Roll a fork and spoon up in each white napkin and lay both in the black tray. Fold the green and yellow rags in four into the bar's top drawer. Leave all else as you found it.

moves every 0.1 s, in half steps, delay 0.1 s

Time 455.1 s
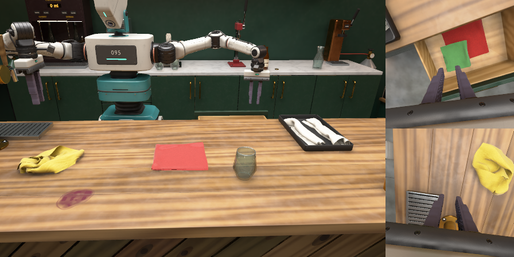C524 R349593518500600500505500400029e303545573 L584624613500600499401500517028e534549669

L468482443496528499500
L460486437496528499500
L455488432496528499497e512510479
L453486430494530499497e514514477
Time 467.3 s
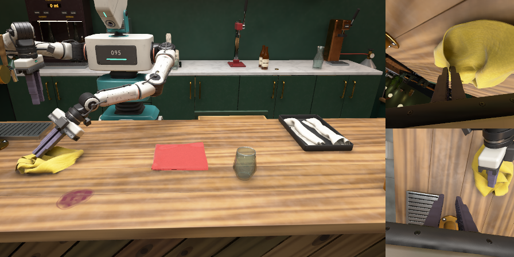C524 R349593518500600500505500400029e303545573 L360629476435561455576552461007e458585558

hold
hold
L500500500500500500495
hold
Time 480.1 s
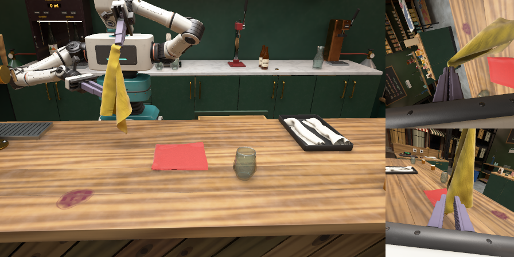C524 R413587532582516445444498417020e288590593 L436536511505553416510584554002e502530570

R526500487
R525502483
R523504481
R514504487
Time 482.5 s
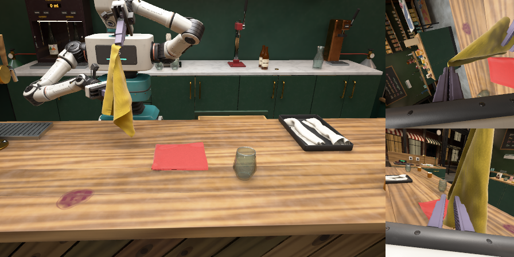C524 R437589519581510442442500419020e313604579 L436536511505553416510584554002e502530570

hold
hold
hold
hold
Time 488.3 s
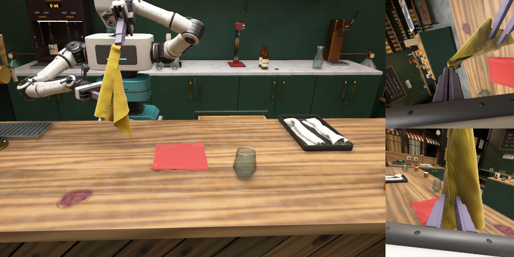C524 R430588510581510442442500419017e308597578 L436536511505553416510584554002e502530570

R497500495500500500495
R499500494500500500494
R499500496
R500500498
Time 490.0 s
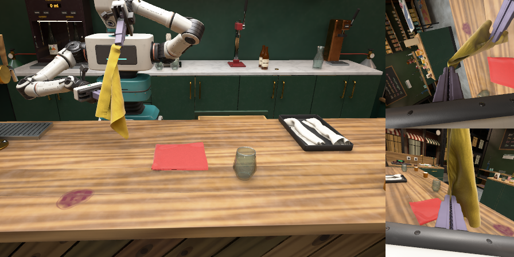C524 R429588508581510442442500418003e307595577 L436536511505553416510584554002e502530570

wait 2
R507500513
R513498526
R517496531
R517496531
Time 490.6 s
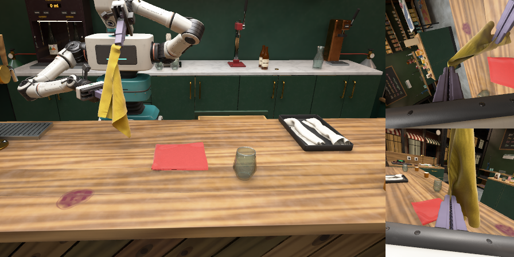C524 R431588511581510442442500419003e308597578 L436536511505553416510584554002e502530570

R517496533
R519496535e514514499
R519498533
R516498527
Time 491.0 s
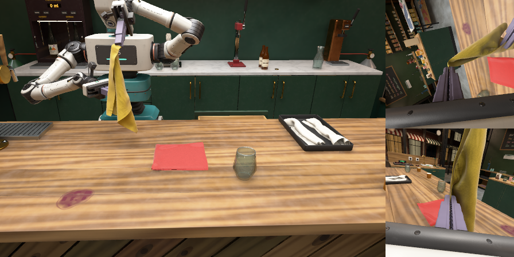C524 R435587519581510442442500419003e311601578 L436536511505553416510584554002e502530570

R512496520
R511498514
R508500511
R506500507
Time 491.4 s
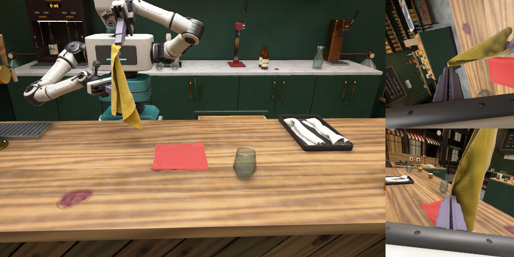C524 R438587523581510442442500419003e314604578 L436536511505553416510584554002e502530570

hold
hold
R500500500
hold
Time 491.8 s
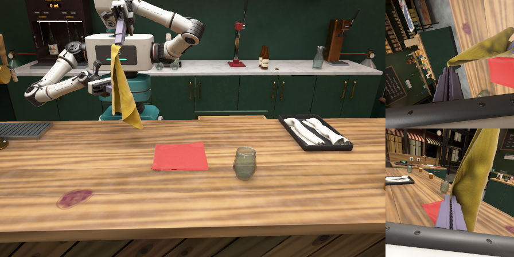C524 R438587524581510442442500418003e314604578 L436536511505553416510584554002e502530570

hold
hold
hold
hold
R500500500500500500510
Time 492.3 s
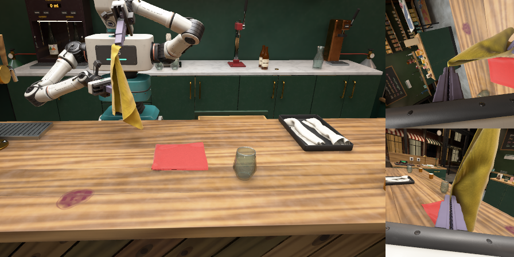C524 R438586524581510442442500418003e314604578 L436536511505553416510584554002e502530570

R500500500500500500507
hold
hold
hold
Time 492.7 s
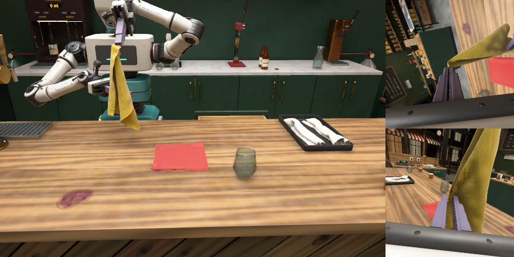C524 R438586524581510442442500418012e314604578 L436536511505553416510584554002e502530570

R500500500500500500497
hold
R500500502500500500506
hold
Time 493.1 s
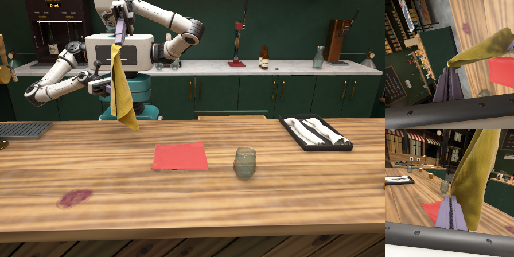C524 R438586524581510442442500418004e314604578 L436536511505553416510584554002e502530570

R503500504
hold
hold
hold
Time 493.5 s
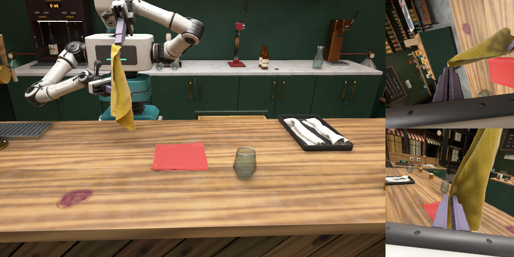C524 R439587524581510442442500419009e315605579 L436536511505553416510584554002e502530570

hold
hold
hold
hold
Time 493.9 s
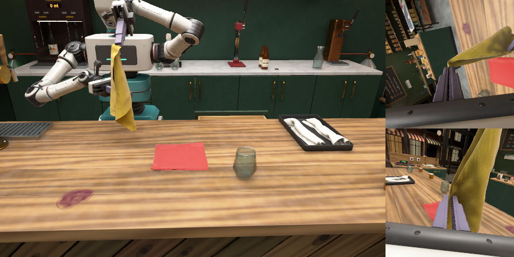C524 R439587524581510442442500418009e315605579 L436536511505553416510584554002e502530570

hold
hold
hold
hold
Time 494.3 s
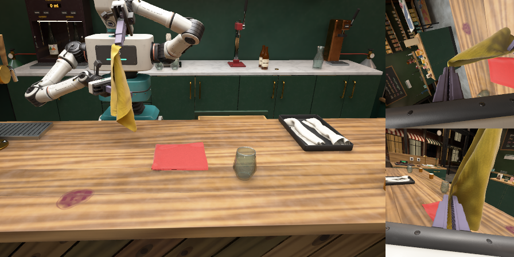C524 R439587524581510442442500418009e315605579 L436536511505553416510584554002e502530570

hold
hold
hold
R499500504
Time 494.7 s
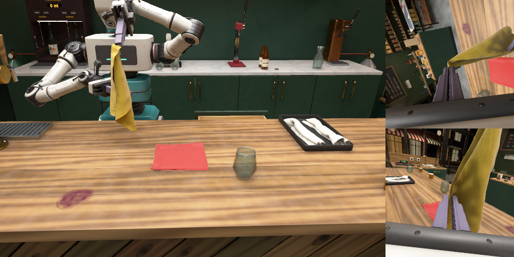C524 R439586524581510442442500418009e315605578 L436536511505553416510584554002e502530570

R495502507500500500505
R495502507
R497500505
hold
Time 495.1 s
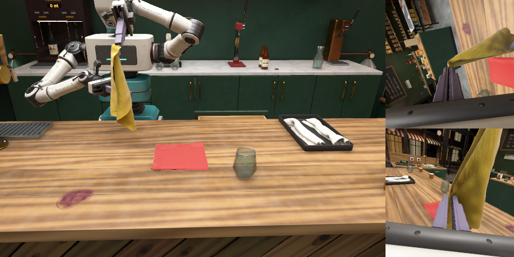C524 R438587526581510442442500418009e314605579 L436536511504553416510584554002e502530570

R500500500500500500505
R500500500500500500494
hold
R500500502500500500494
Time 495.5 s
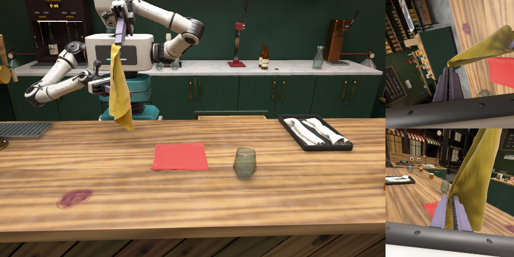C524 R438587526581510442442500419014e314605579 L436536511505553416510584554002e502530570

hold
hold
R500500500500500500497
hold
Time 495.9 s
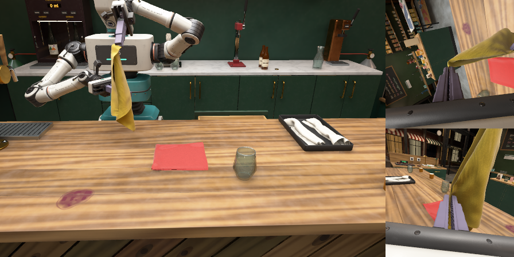C524 R438587526581510442442500419006e314605579 L436536511505553416510584554002e502530570

hold
R500502500500500500509
hold
R500500500
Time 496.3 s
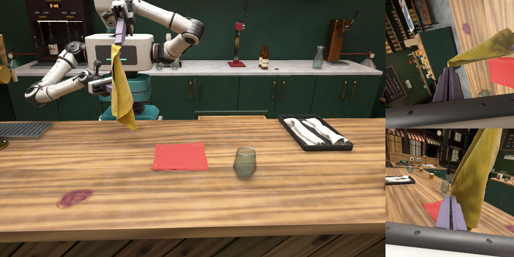C524 R438587526581510442442500419004e314605580 L436536511505553416510584554002e502530570

R500500500500500500495
hold
hold
hold
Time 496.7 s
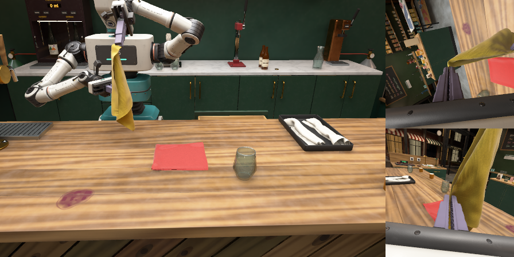C524 R438587526581510442442500419003e314605580 L436536511505553416510584554002e502530570

hold
hold
hold
hold
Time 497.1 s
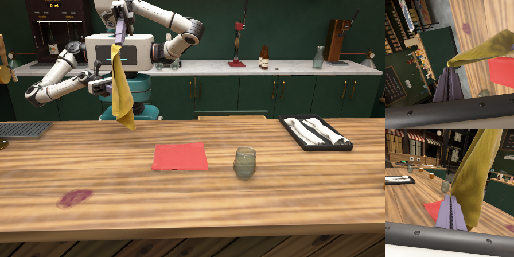C524 R438587526581510442442500419003e314605580 L436536511505553416510584554002e502530570

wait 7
R500500500500500500519
R498500502
R496502503
R495504503500500500521
R493508506
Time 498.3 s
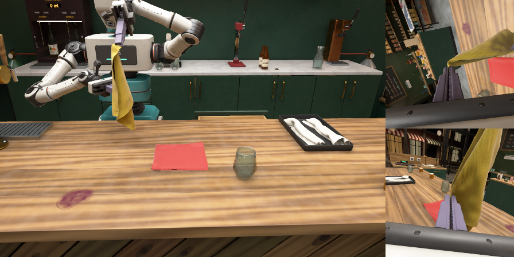C524 R438587526581510442442500419003e314605580 L436536511505553416510584554002e502530570

R491512508500500500509
R492518510
R494522509
R497526505
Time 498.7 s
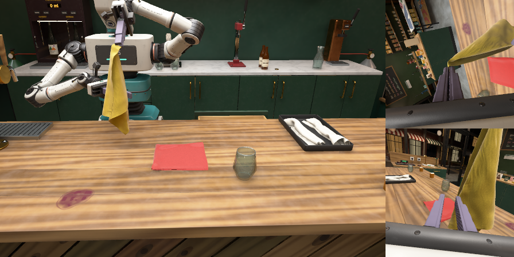C524 R436590528581510442442500418026e312607583 L436536511504553416510584554002e502530570

R500528500
R502526498
R504522499
R506514499
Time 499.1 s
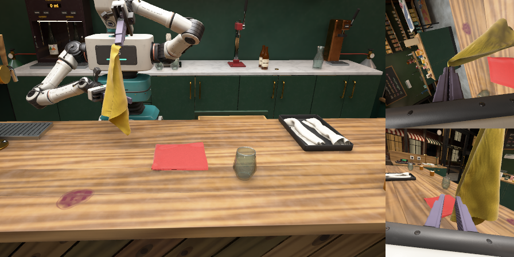C524 R436596528581510442442500419026e311610586 L436536511504553416510584554002e502530570

R509508496
R513504491
R514502489
hold
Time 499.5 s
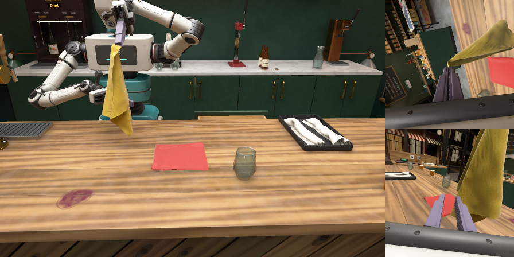C524 R438598527581510442442500419026e313612586 L436536511505553416510584554002e502530570

hold
R500500500
hold
hold
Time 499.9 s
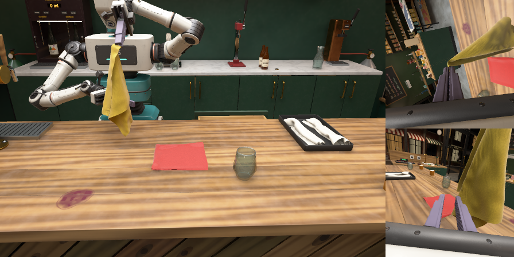C524 R438598526581510442442500419026e314612585 L436536511504553416510584554002e502530570

hold
hold
hold
hold
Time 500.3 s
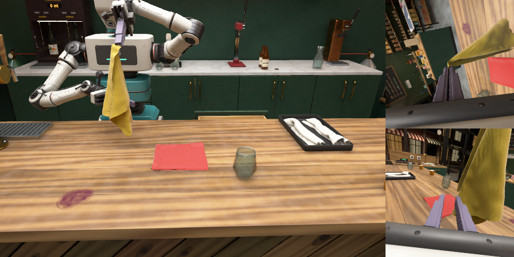C524 R439598526581510442442500419026e314612585 L436536511504553416510584554002e502530570

hold
hold
hold
hold
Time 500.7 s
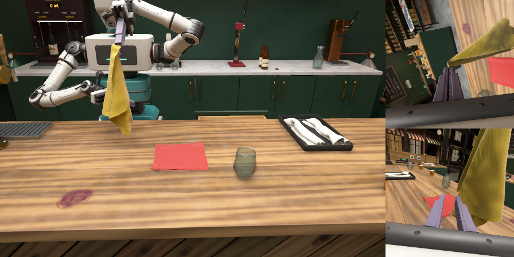C524 R439598526581510442442500419026e314612585 L436536511505553416510584554002e502530570

hold
hold
hold
hold
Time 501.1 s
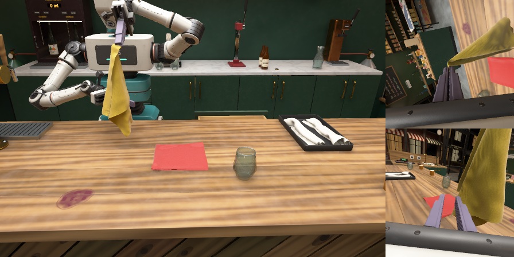C524 R439598526581510442442500419026e314612585 L436536511505553416510584554002e502530570

hold
hold
hold
hold
hold
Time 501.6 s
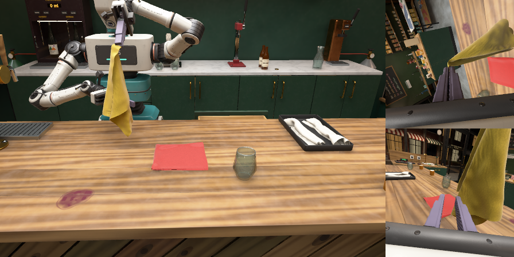C524 R439598526581510442442500419026e314612585 L436536511505553416510584554002e502530570

hold
hold
hold
hold
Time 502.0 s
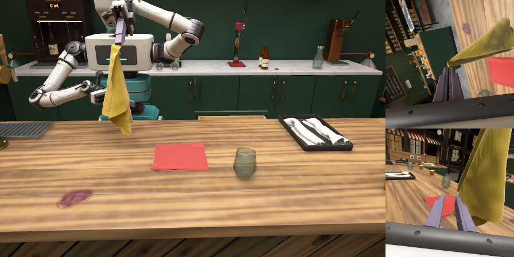C524 R439598526581510442442500419026e314612585 L436536511505553416510584554002e502530570

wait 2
R507500505500512500500
R512500510500524500500e556552525
R512500508498528498500e568556531
R511498502498530498500
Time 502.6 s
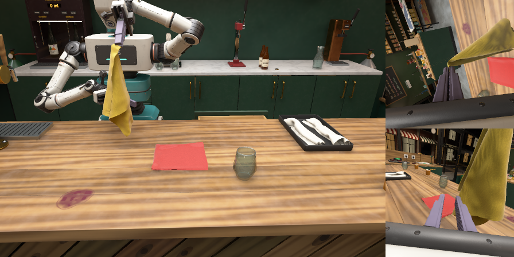C524 R440598527576510436435500424026e321618588 L436536511505553416510584554002e502530570

R511500496500530498500
R514500491498528498500
R516500487498528498500
R515500485500526498500
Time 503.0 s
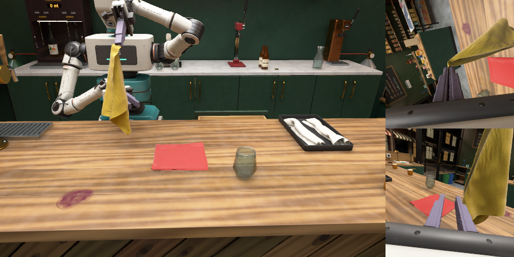C524 R443598527560508420420500440026e337628595 L436536511505553416510584554002e502530570

R516500480500516500500
R517500474
R514500471
R512500471
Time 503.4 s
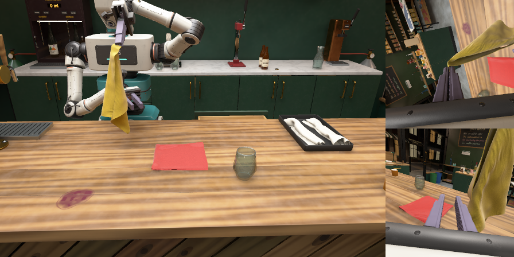C524 R446598522549508413413500451026e349629596 L436536511505553416510584554002e502530570

R505500476
R498500482e496492489
R491500484e488492490
R485500485e486496493
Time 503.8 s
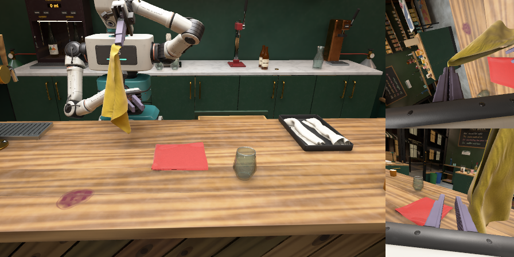C524 R448598517549508413413500450026e350628594 L436536511504553416510584554002e502530570

R479500488e481498496
R476500491e477498497
R470498492e471498500
R466500495e469500500
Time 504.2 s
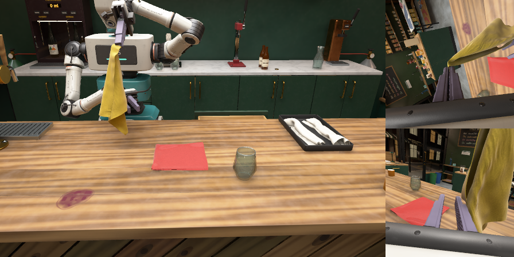C524 R443598514550508414413500450026e346627592 L436536511504553416510584554002e502530570

R479500498e480500502
R494500499e494500501
hold
hold
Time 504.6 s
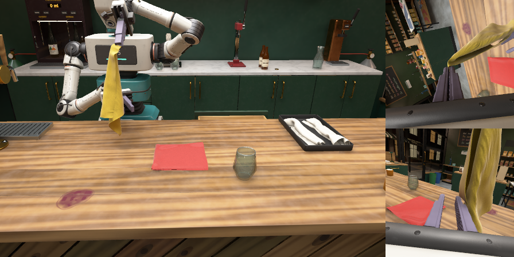C524 R439598513550508414413500450026e342627593 L436536511505553416510584554002e502530570

hold
hold
hold
hold
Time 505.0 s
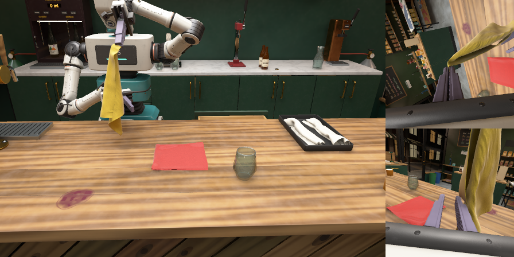C524 R439598513550508414413500450026e342627593 L436536511505553416510584554002e502530570

hold
hold
hold
hold
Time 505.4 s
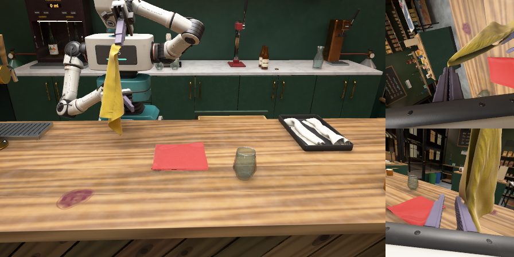C524 R439598513550508414413500450026e342627593 L436536511505553416510584554002e502530570

hold
hold
hold
hold
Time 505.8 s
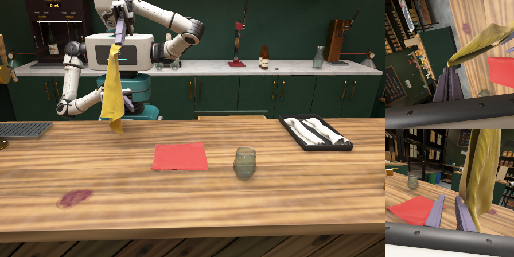C524 R439598513550508414413500450026e342627593 L436536511505553416510584554002e502530570

hold
hold
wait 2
R491500494
R482498489
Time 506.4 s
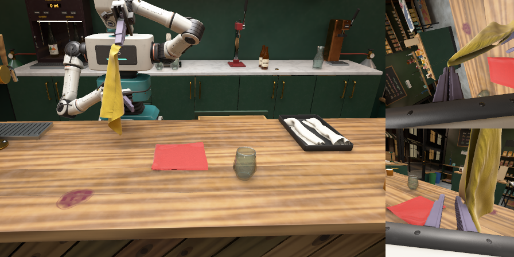C524 R439598513550508414413500450026e342627593 L436536511505553416510584554002e502530570

R479496488
R479496488
R479498488
R479498488
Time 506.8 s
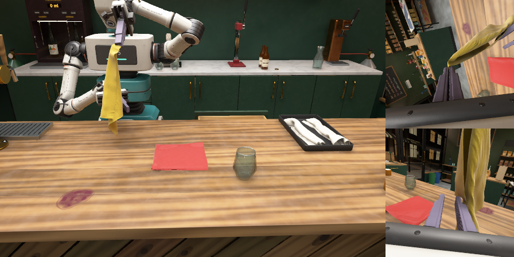C524 R434597510550508414413500450026e338626592 L436536511504553416510584554002e502530570

R479498488
R482498489
R491498494
hold
